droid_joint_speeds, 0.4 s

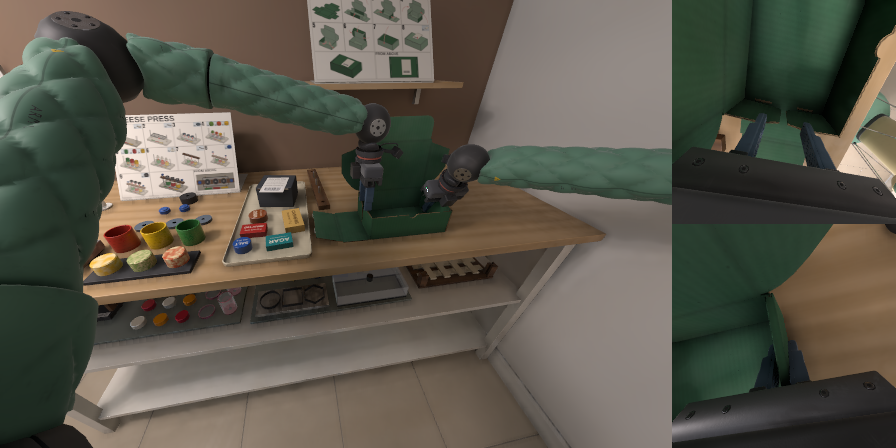R joints 108 46 -107 111 -103 61 -130, 825 -152 871, 47 17 -87, 35 -94 0, 13. L joints 122 30 -116 106 114 -75 -4, 727 49 922, 0 0 -100, -94 -34 0, 48. Torso joints 460. Base. Camera 148 16 1238, 81 17 -57, 20 -98 0

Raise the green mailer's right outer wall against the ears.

[-0.01, 0.01, 0.01, 0.00, 0.01, -0.01, -0.01, 0.96, 0.00, 0.00, 0.00, 0.00, 0.00, 0.00, 0.00, 0.56, 0.000, 0.000, 0.000, 0.000]
